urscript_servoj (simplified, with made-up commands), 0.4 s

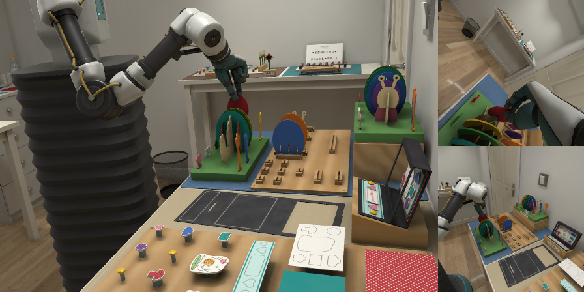R joints 14 20 116 58 -95 -56, 458 -198 155, 26 3 -97, 24 97 10, 0, tips 15 41 124, 24 53 125, 6 53 125, -10 43 56, -22 42 51. Torso joints 456. Base. Camera 445 -1313 383, -4 95 -31, 100 1 -9
servoj([0.2511, 0.3575, 2.0316, 1.0044, -1.6588, -0.9817])
rq_move(255)
set_thumb([0.015, 0.041, 0.124])
set_index([0.024, 0.053, 0.125])
set_middle([0.006, 0.053, 0.125])
set_ring([-0.010, 0.043, 0.056])
set_little([-0.022, 0.042, 0.051])
set_torso([0.456])
set_base([0.000, 0.000, 0.0000])

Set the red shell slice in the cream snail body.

servoj([0.2461, 0.3518, 2.0206, 0.9966, -1.6520, -0.9947])
set_thumb([0.016, 0.057, 0.118])
set_index([0.021, 0.045, 0.122])
set_middle([0.005, 0.045, 0.121])
set_ring([-0.010, 0.044, 0.055])
set_little([-0.022, 0.042, 0.050])
